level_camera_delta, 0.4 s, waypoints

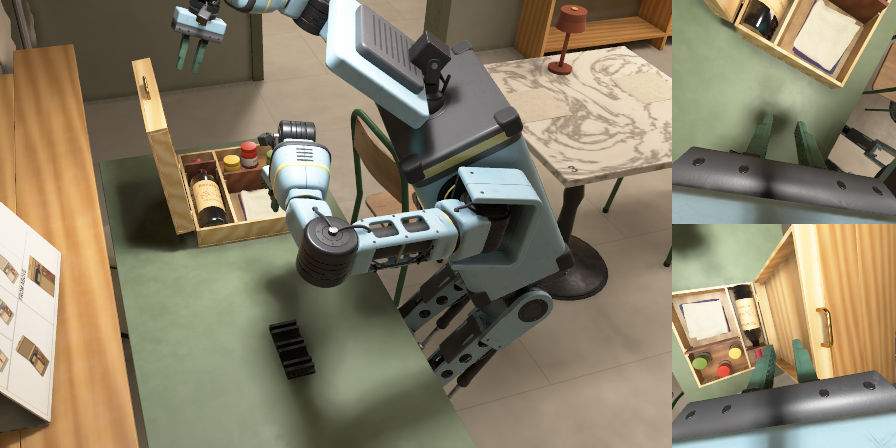R -317 787 1563, -31 92 -26, -88 -38 -30, 25. L -83 990 1315, -15 96 23, 85 0 53, 32. Base. Camera 1192, 2 62 78, 100 -3 0

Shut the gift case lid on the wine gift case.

R438492482499502501500 L500500500 B500500500
